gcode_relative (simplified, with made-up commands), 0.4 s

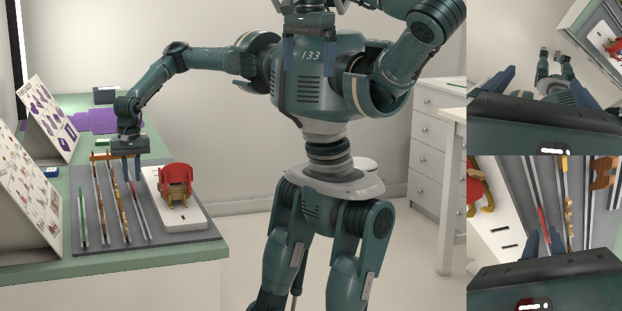R 362 -419 65, -1 1 -100, 91 -41 -1, 22. L 237 166 431, 0 0 -100, 0 -100 0, 110. Base. Camera 1205 1122 620, -60 -75 -27, -78 62 -1

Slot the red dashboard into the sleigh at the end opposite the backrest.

T1 G91 G1 X-0.1 Y-0.7 Z-4.4
